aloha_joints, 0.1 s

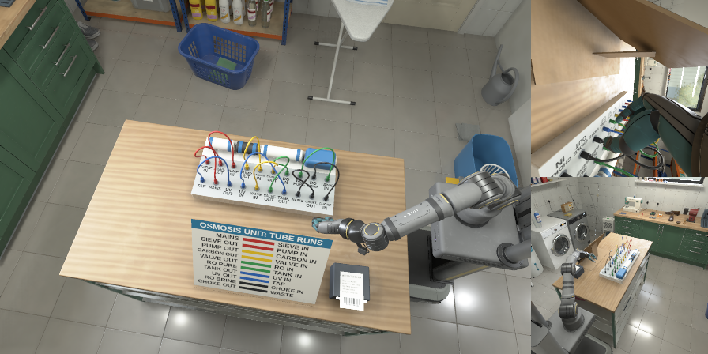R joints -31 42 0 68 -59 51 32, 625 179 148, 18 -64 -75, 96 28 0, 17, tips 12 19 104, 12 61 105, 5 36 62. Torso joints 565. Base. Camera 769 577 1191, 6 -45 -89, -99 -16 2
[-0.547, 0.740, -0.008, 1.193, -1.024, 0.892, 0.560, 0.21, 0.012, 0.019, 0.104, 0.012, 0.061, 0.105, 0.005, 0.036, 0.062, 0.565, 0.000, 0.000, 0.000]

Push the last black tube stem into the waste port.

[-0.549, 0.743, -0.007, 1.187, -1.021, 0.900, 0.557, 0.21, 0.013, 0.019, 0.104, 0.012, 0.061, 0.105, 0.005, 0.036, 0.062, 0.565, 0.000, 0.000, 0.000]
